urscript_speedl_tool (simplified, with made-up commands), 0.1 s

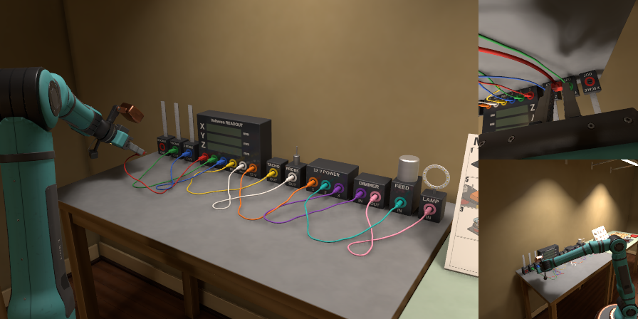R -367 482 1463, 55 65 53, -69 1 72, 16. Camera 561, -1 34 94, 100 3 0

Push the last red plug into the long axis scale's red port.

speedl(in_tool([-0.118, 0.146, 0.194, -0.25, 0.01, -0.21]), a=5)
rq_move(255)
